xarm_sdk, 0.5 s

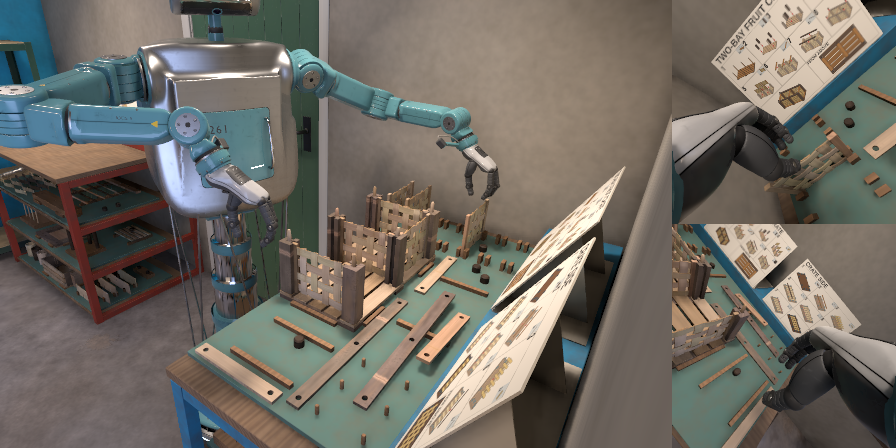R 478 -102 279, 0 0 -100, 82 58 0, 50, tips 15 14 125, 21 79 126, 4 79 126. L 390 632 199, 0 0 -100, -93 -37 0, 26, tips 15 -27 125, 24 -67 126, 7 -67 126. Base. Camera 1197 -357 655, -77 48 -43, 52 86 2
right.set_servo_cartesian([477.9, -101.5, 279.4, -179.9, -0.3, 125.3])
right.set_gripper_position(442)
right.move_thumb(15.1, 14.0, 124.7)
right.move_index(20.9, 78.9, 125.6)
right.move_middle(4.5, 79.0, 125.8)
left.set_servo_cartesian([390.4, 632.0, 198.9, -180.0, -0.2, -68.0])
left.set_gripper_position(227)
left.move_thumb(14.6, -26.6, 124.6)
left.move_index(23.7, -67.2, 125.9)
left.move_middle(6.6, -67.3, 125.8)
base.move(0.0, 0.0, 0.0)

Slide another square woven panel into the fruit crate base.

right.set_gripper_position(440)
right.move_thumb(14.9, 14.2, 124.7)
right.move_index(20.9, 79.1, 125.6)
right.move_middle(4.5, 79.0, 125.7)
left.set_servo_cartesian([388.5, 645.5, 183.0, -179.9, 0.1, -68.0])
left.set_gripper_position(226)
left.move_thumb(14.8, -27.0, 124.5)
left.move_index(23.7, -66.7, 125.9)
left.move_middle(6.5, -66.8, 125.8)
base.move(0.0, -0.1, 0.0)
